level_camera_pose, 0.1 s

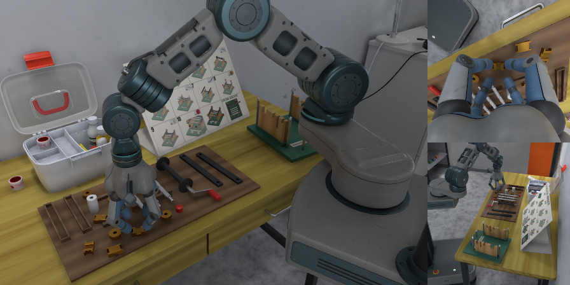R -174 569 603, 0 100 0, -84 0 54, 41, tips 0 -30 157, 30 0 157, 0 30 157, -29 0 157. Base. Camera 624, 0 52 85, 100 0 0
R457642401500600500416500554041t500500500i500500500m500500500r500500500 B500500500

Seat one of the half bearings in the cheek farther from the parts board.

R456643401500600500416500554041
